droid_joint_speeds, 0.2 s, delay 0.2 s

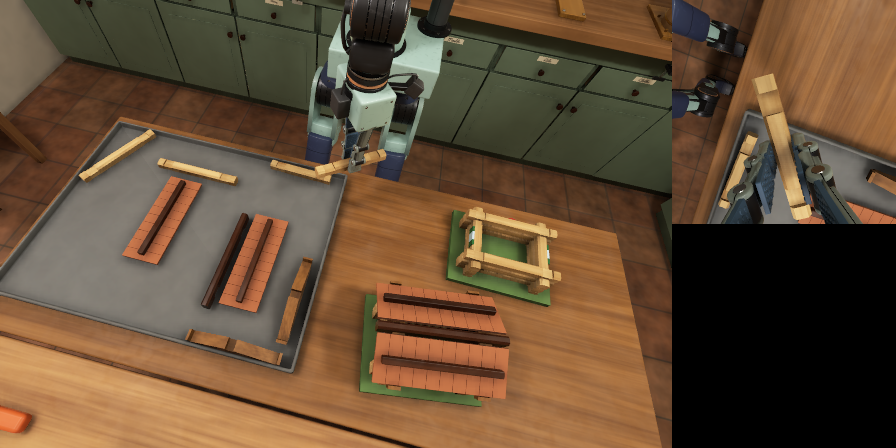R joints 5 11 9 126 -3 43 -120, 393 19 159, 0 -1 -100, 81 59 -1, 19. Torso joints 414. Base. Camera 840 53 671, -49 -5 -87, -23 97 8

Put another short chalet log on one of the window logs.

[-0.49, 0.30, 0.23, -0.41, -0.16, 0.18, 0.11, 1.00, -0.003, 0.000, 0.000, 0.00]
